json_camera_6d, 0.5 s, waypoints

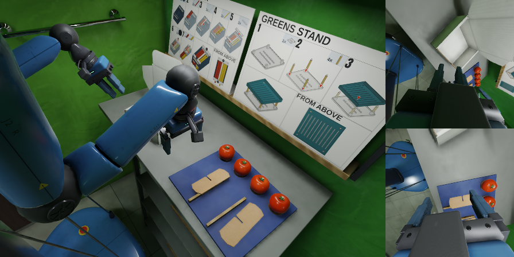R -33 37 647, -5 62 79, 82 -43 39, 94. L -273 -133 781, 47 61 64, 88 -37 -30, 30. Base. Camera 631, 7 -73 -68
{"right": {"position": [-0.033, 0.037, 0.647], "rotation": [-0.577, -0.661, 0.479, 0.815, -0.429, 0.389], "gripper": 0.094}, "left": {"position": [-0.273, -0.133, 0.781], "rotation": [-0.055, -0.705, 0.707, 0.879, -0.370, -0.300], "gripper": 0.030}, "base": [0.000, 0.000, 0.000]}

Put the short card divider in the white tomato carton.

{"right": {"position": [-0.012, 0.050, 0.653], "rotation": [-0.305, -0.744, 0.594, 0.952, -0.214, 0.221], "gripper": 0.066}, "left": {"position": [-0.260, -0.125, 0.767], "rotation": [0.117, -0.704, 0.701, 0.843, -0.303, -0.445], "gripper": 0.030}, "base": [0.000, 0.000, 0.000]}
